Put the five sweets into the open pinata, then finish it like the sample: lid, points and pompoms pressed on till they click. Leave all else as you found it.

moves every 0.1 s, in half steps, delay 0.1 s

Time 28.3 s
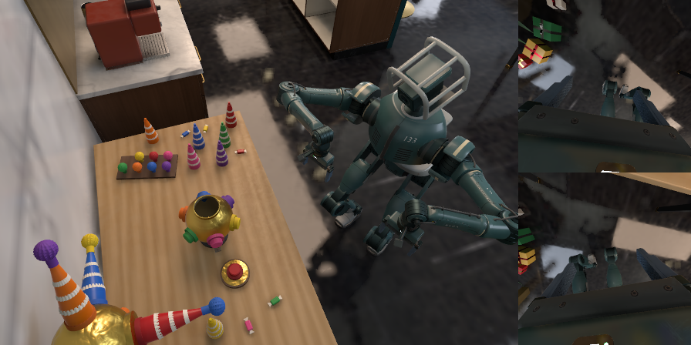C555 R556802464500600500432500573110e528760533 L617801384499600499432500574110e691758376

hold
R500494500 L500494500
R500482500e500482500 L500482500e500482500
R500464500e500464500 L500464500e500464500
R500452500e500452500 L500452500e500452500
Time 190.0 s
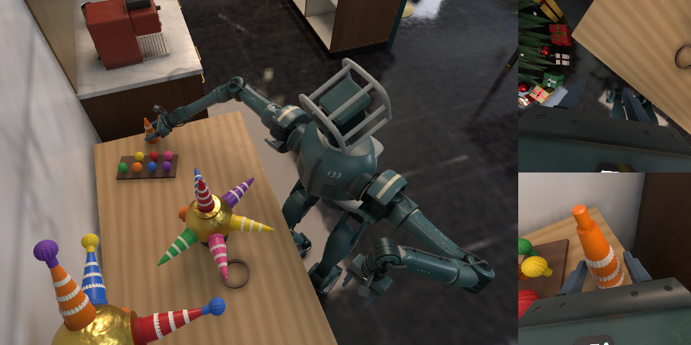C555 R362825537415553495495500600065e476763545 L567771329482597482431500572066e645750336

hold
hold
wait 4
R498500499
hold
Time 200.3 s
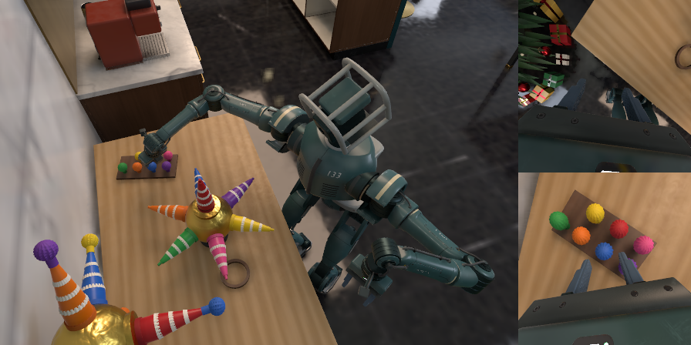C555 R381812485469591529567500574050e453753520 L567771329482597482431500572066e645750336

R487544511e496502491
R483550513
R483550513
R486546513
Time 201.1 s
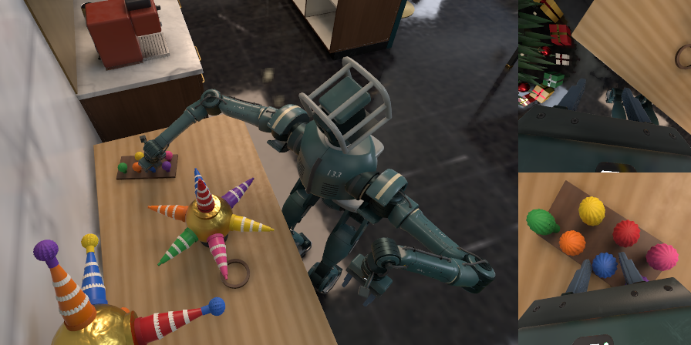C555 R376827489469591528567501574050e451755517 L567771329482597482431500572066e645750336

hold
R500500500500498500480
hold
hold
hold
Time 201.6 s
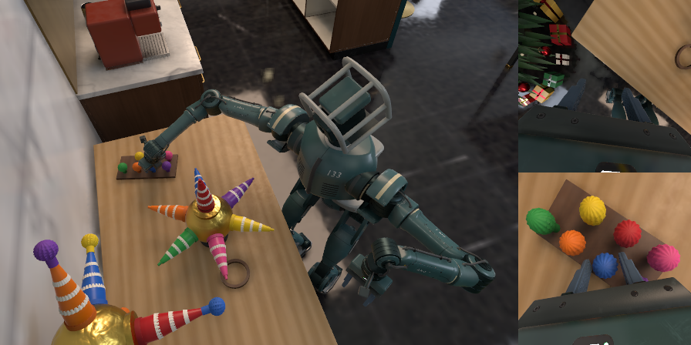C555 R376827489468591527567501575050e451755517 L567771329482597482431500572066e645750336

hold
hold
hold
hold
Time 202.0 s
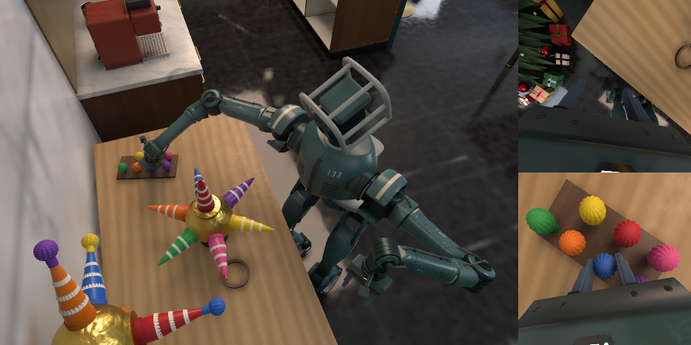C555 R376827489468591527567501575035e451755517 L567771329482597482431500572066e645750336

hold
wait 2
R500500500500500500497
hold
hold
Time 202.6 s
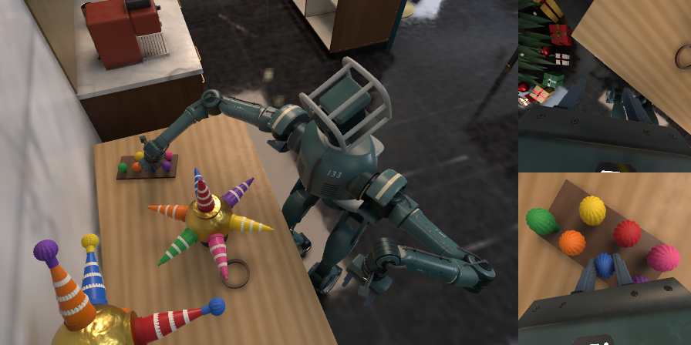C555 R376827489468591527567501575030e451755517 L567771329482597482431500572066e645750336

hold
hold
R500500500500500500497
R500490500
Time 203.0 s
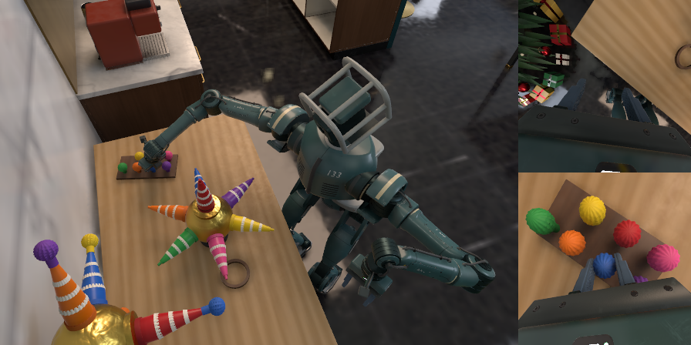C555 R376827489468591527567501575035e451755517 L567771329482597482431500572066e645750336

R501474498
R501450498500500500497
R504424498500500500507
R512408486501496498507
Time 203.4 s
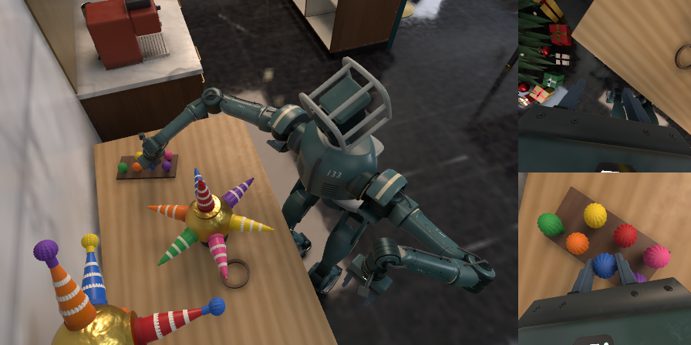C555 R376820489468591527567501575038e452754518 L567771329482597482431500572066e645750336

R527406469500486496500
R538412453499476490507
R548416444498466487500
R551422439498460487500
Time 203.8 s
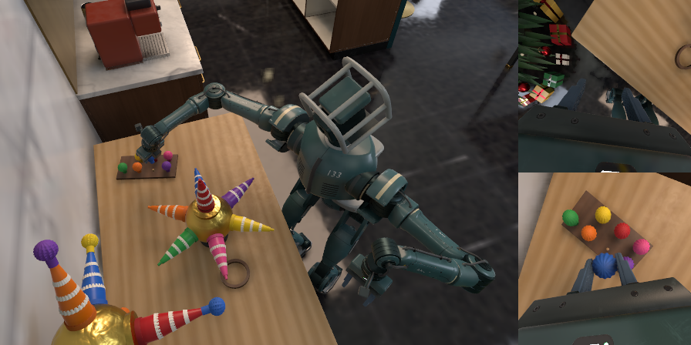C555 R382801482469592523557499582038e454751521 L567771329482597482431500572066e645750336

R555424437497458489500
R556428435497456489500
R556428435497456489500e500476493
R557428433496456491500
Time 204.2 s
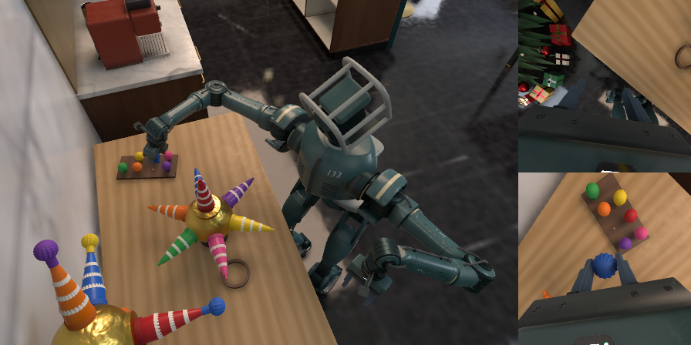C555 R394785469470595512528497596038e455748522 L567771329482597482431500572066e645750336

R558428434495456493500
R559430433495456493500
R559430433496456495500
R558430432495456497500
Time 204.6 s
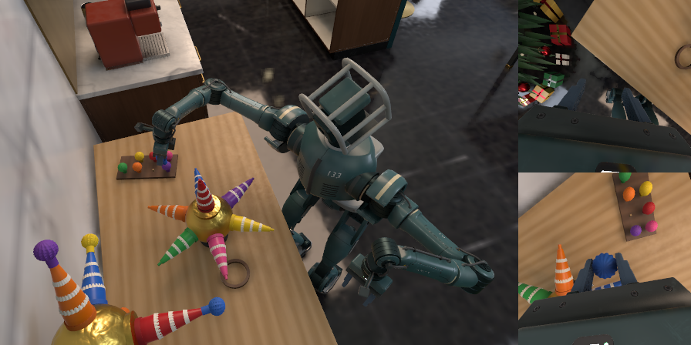C555 R406770456473596500497499600038e454743520 L567771329482597482431500572066e645750336

R558430432496456500500
R559432433496456500500
R560432431495456501500
R560432431495456501500
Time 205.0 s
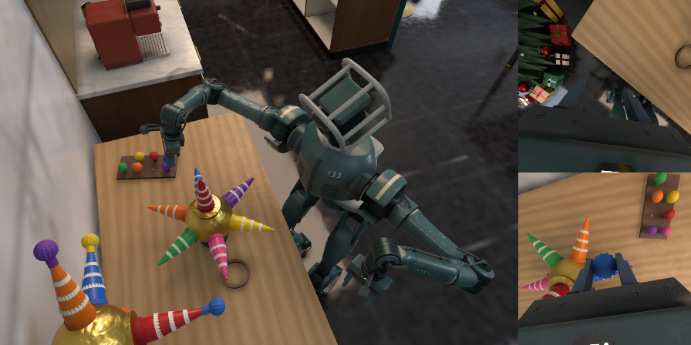C555 R419756442475596489466501594038e452738514 L567771329482597482431500572066e645750336

R560432431494456503500e496460463
R560432431493456505500
R560432431494456506500
R560434431493456508500
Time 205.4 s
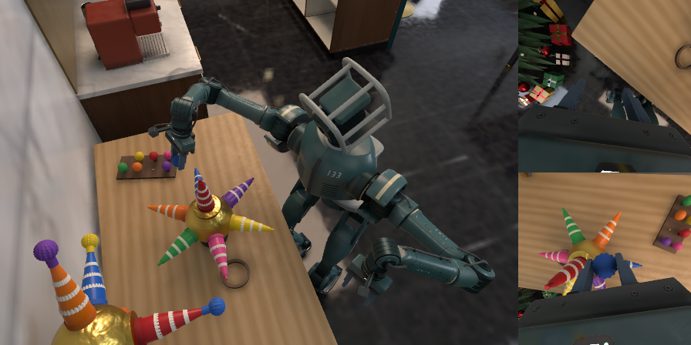C555 R431741428477595478438503578038e451730506 L567771329482597482431500572066e645750336

R561436429492456509500
R559442433492460509500
R554452439493464508500e508466458
R542470450496472507500
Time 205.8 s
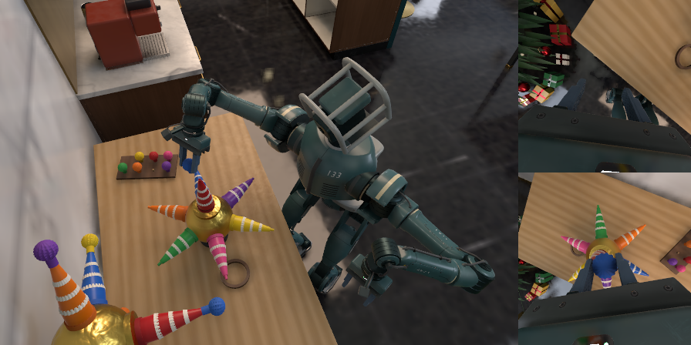C555 R444729414479592467417502556038e451723495 L567771329482597482431500572066e645750336

R527492469497482505500
R513504485496490502500
R505506496
hold
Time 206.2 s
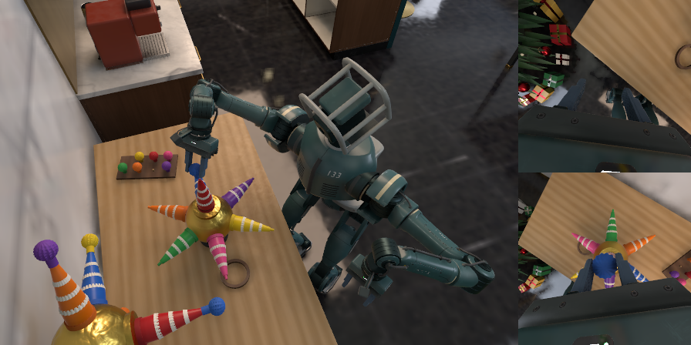C555 R449727408481591462411500546038e452720491 L567771329482597482431500572066e645750336

hold
hold
R499506502
R501510503
R502516504
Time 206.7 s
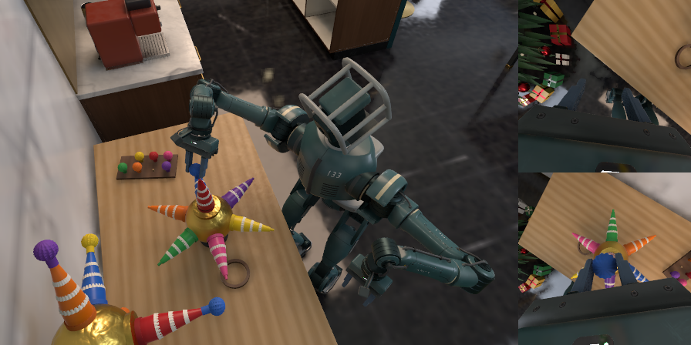C555 R449727409481591462411500546038e451720491 L567771329482597482431500572066e645750336

R504518505502500501500
R502516504
R501512503
hold
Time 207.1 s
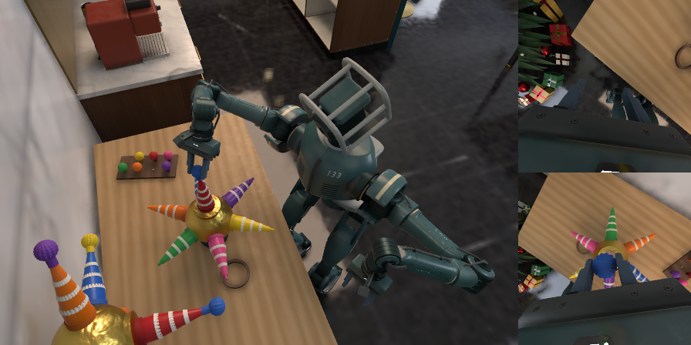C555 R450731409480591463411499546038e451722493 L567771329482597482431500572066e645750336

hold
hold
R500502500
R500506500498500499500
R500510500
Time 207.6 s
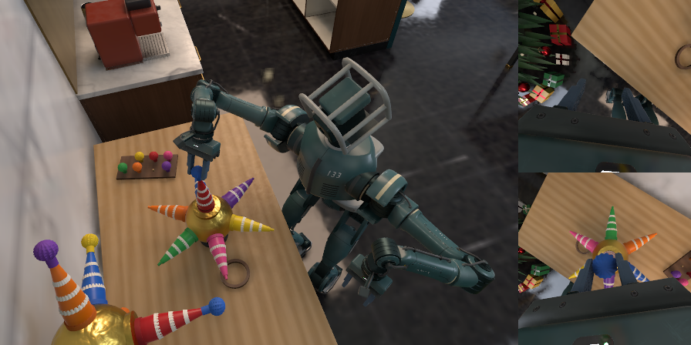C555 R450731410481591463411499546038e451722493 L567771329482597482431500572066e645750336

R500510500
R500508500
R500508500
hold
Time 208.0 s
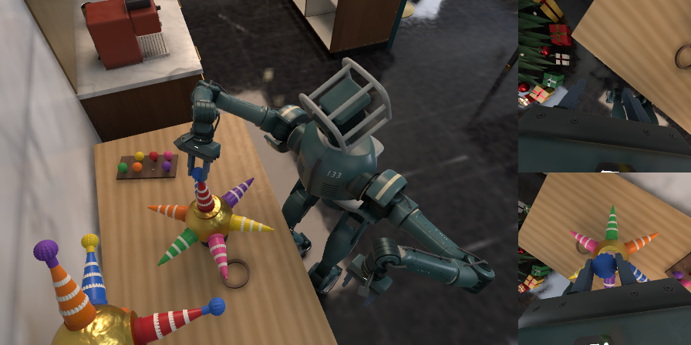C555 R450733409481591462411500546038e450724494 L567771329482597482431500572066e645750336

hold
hold
R500506500500500500506
R500514500
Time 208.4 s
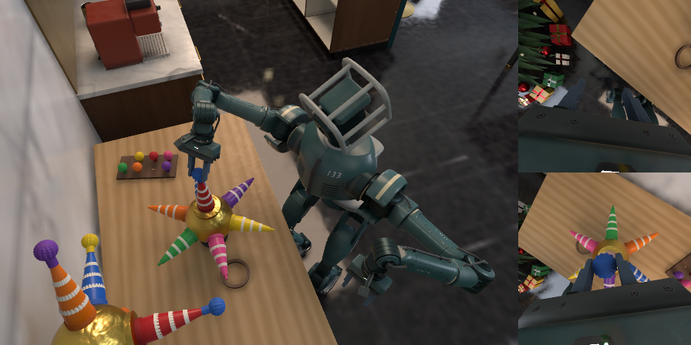C555 R450734410481591462411500546038e450724494 L567771329482597482431500572066e645750336

R500520500
R500518500
R500518500
R500520500
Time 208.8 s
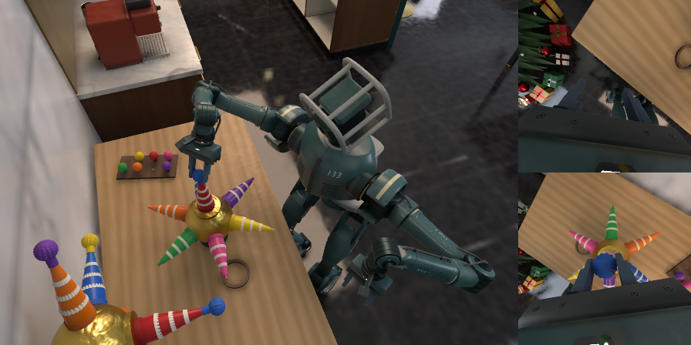C555 R450736410480590461411500546038e450725495 L567771329481597482431500572066e645750336

R500522500
hold
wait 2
R500514500
R500508500501500498500
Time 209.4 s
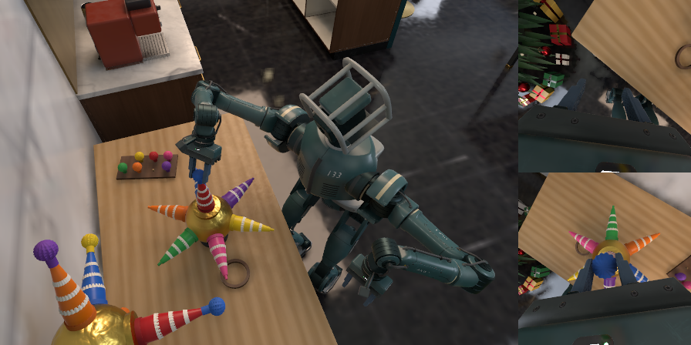C555 R450736410480590461411500546038e450726496 L567771329481597482431500572066e645750336

R500504500
R500500500500500500500
hold
R500498500
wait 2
R502496501498500499512
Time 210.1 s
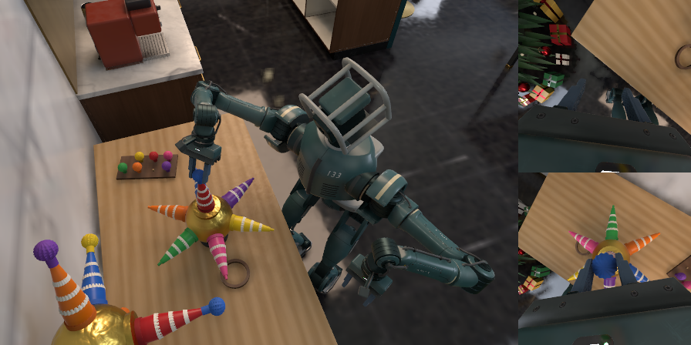C555 R450736410480590461411500546038e450726495 L567771329482597482431500572066e645750336

hold
hold
hold
R501492503
R506476510
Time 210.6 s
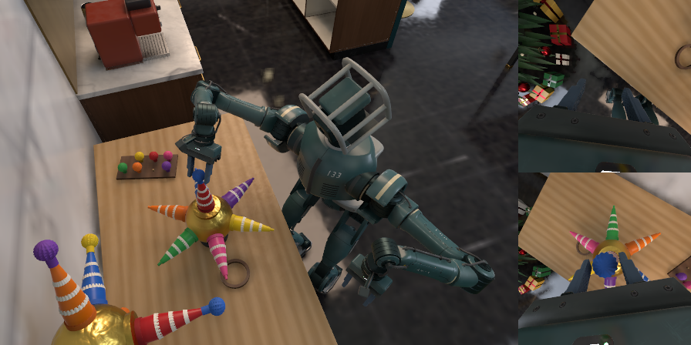C555 R450736410481590460411501546050e450726496 L567771329482597482431500572066e645750336

R508458518
R507448527
R489452540501504503500e512482519
R458466557500510504500
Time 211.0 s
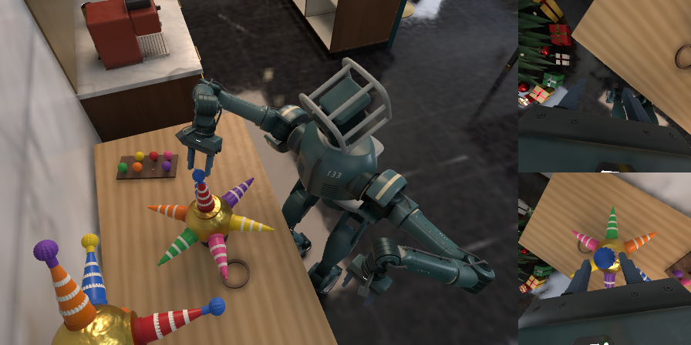C555 R451729413481590460411501546050e451723496 L567771329482597482431500572066e645750336

R430490570497522505500
R413514575496534507500
R410534573495542509500
R414548570495544509500
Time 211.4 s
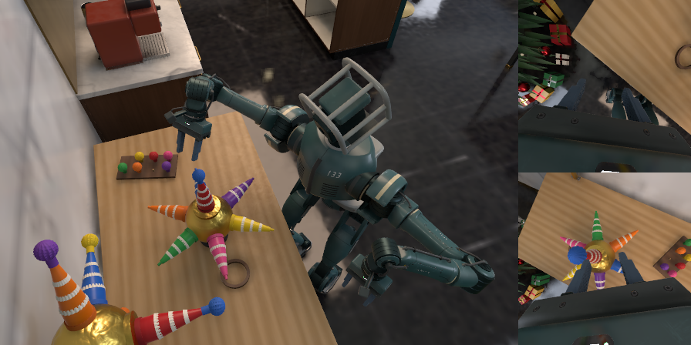C555 R439725426472588462419499558050e452726505 L567771329482597482431500572066e645750336

R417560565495546509500
R420568563497546510500
R425574559496546511500
R429578556496546511500
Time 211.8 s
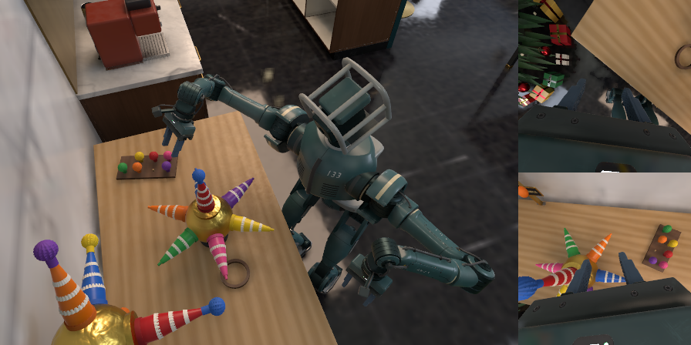C555 R421737440455585471441497581050e454736516 L567771329482597482431500572066e645750336

R432584555497544510500
R433586552499544511500
R437590549499546513500
R441592547499546513500
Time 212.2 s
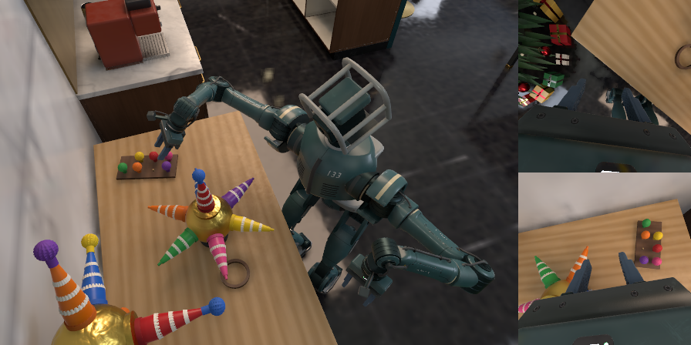C555 R408752450443581483467497594050e456745524 L567771329482597482431500572066e645750336

R444592546499544513500
R444592546500544516500
R446594545503544518500e497510494
R449596545505544519500e488506484
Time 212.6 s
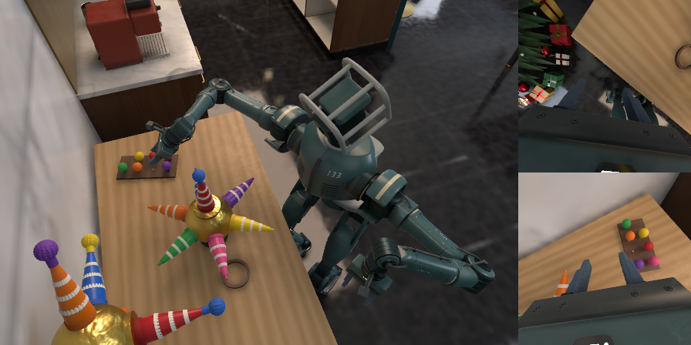C555 R394773460432574505503496600050e457750527 L567771329482597482431500572066e645750336

R451594541506544522500e480506470
R451596541507544525500e474510460
R451594541508544526500
R452594539510542527500
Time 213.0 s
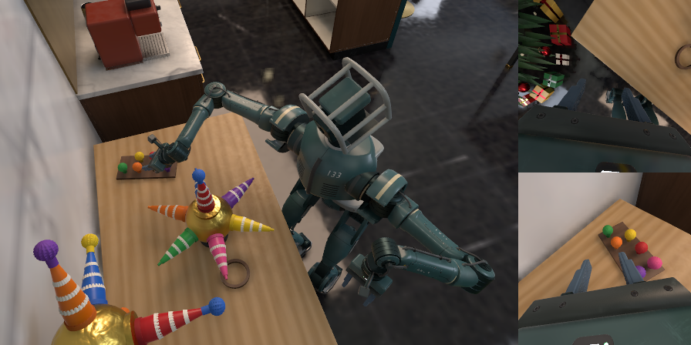C555 R383793469428562531535495593050e454751521 L567771329482597482431500572066e645750336

R455590539511540529500
R456582537513536530500
R464564530511528525500
R475544520505516515500
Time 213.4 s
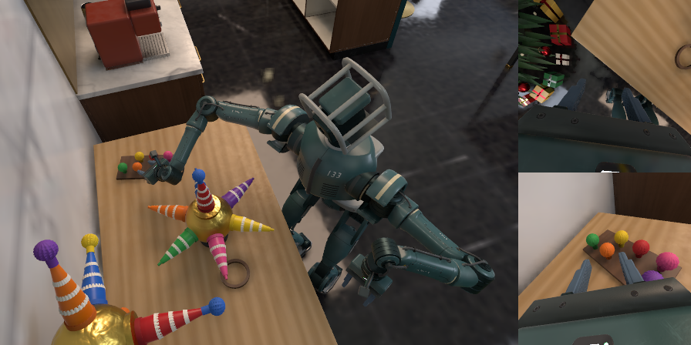C555 R374812477429544555561498579050e447757507 L567771329482597482431500572066e645750336

R487524511501506505500
hold
R498502499500500500500
R500500500
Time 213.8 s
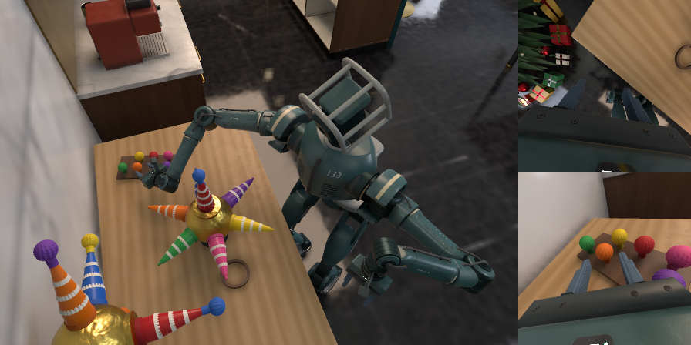C555 R370818480431538562567501574050e446761501 L567771329482597482431500572066e645750336

hold
R494502506
R484508512
R474516522503500499500
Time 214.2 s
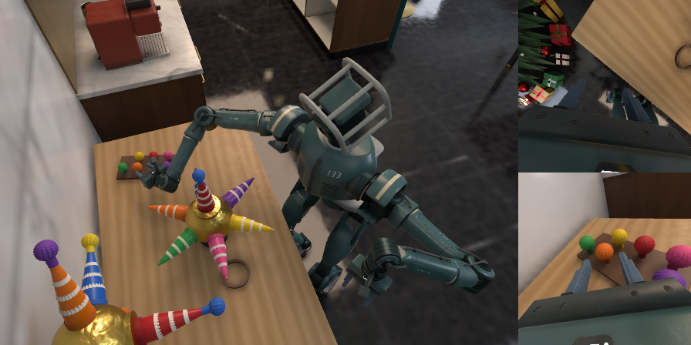C555 R369818480431538562567501574050e446761501 L567771329482597482431500572066e645750336

R464520530
R461520535
R464520535
R471516527
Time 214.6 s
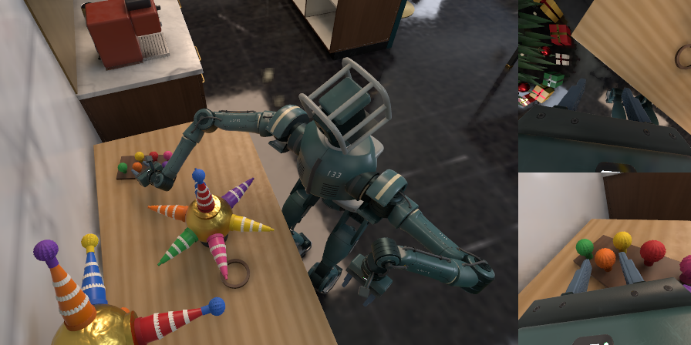C555 R363822486431537562567500574050e446763499 L567771329482597482431500572066e645750336

R480512519
R490506510
hold
hold
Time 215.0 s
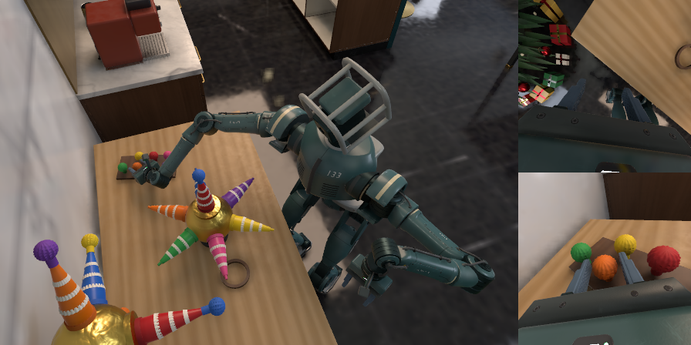C555 R358825490431537562567500574050e446765498 L567771329482597482431500572066e645750336

R500500500500500500480
hold
hold
hold
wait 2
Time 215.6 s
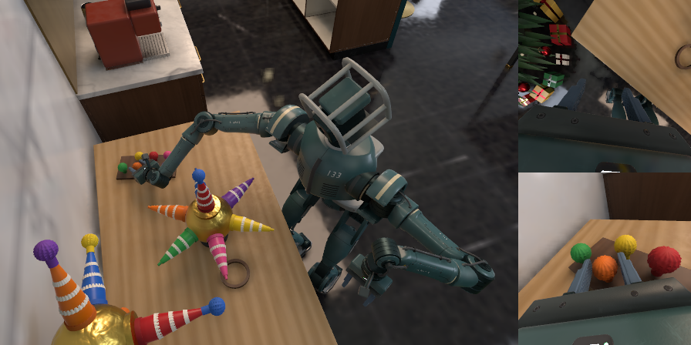C555 R358825490431537562567500574042e446765498 L567771329482597482431500572066e645750336

hold
hold
hold
hold
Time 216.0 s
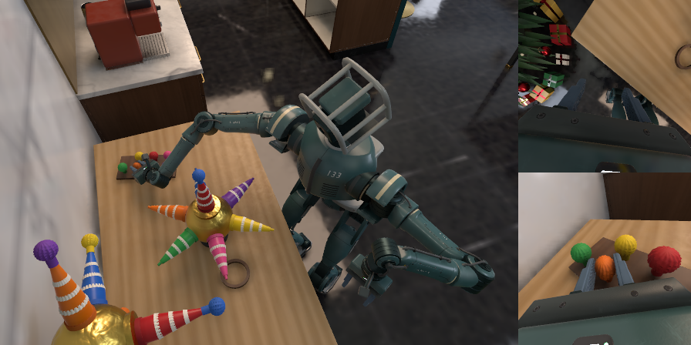C555 R358825490431537562567500574031e446765498 L567771329482597482431500572066e645750336

R500500500500500500497
hold
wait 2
R500496500
R500482500
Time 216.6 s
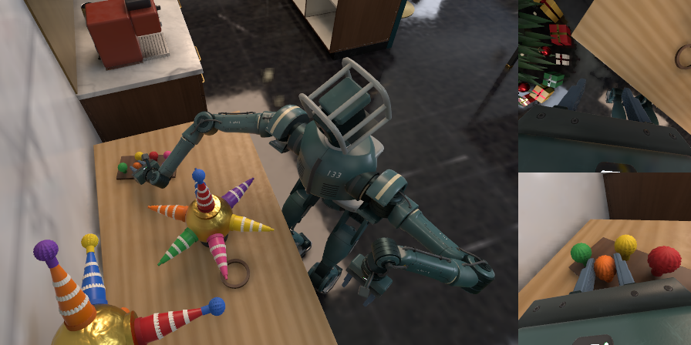C555 R358825490431537562567500574034e446765498 L567771329482597482431500572066e645750336

R500464500500500500497
R502442501
R508432502497502498500
R529436510486504492507
